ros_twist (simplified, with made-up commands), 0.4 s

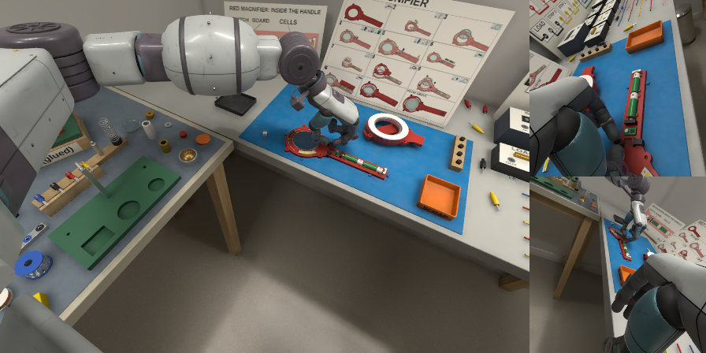R 541 -378 68, 1 19 -98, 39 90 18, 38, tips 21 29 153, 30 87 155, 6 87 154. L 706 92 20, 0 0 -100, -44 90 1, 0, tips 24 -43 133, 27 -71 135, 9 -55 81. Base. Camera 208 34 500, 53 27 -80, 46 -89 0

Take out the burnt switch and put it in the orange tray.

right_twist: {linear: {x: 0.000, y: 0.000, z: 0.000}, angular: {x: 0.00, y: 0.00, z: 0.00}}
right_gripper: {position: 0.038}
right_thumb: {thumb_x: 0.000, thumb_y: 0.000, thumb_z: 0.000}
right_index: {index_x: 0.000, index_y: 0.000, index_z: 0.000}
right_middle: {middle_x: 0.000, middle_y: 0.000, middle_z: 0.000}
left_twist: {linear: {x: 0.016, y: -0.082, z: 0.059}, angular: {x: 0.00, y: -0.01, z: 0.33}}
left_gripper: {position: 0.000}
left_thumb: {thumb_x: 0.000, thumb_y: 0.000, thumb_z: 0.000}
left_index: {index_x: 0.000, index_y: 0.000, index_z: 0.000}
left_middle: {middle_x: 0.000, middle_y: 0.000, middle_z: 0.000}
cmd_vel: {linear: {x: 0.000, y: 0.000}, angular: {z: 0.000}}
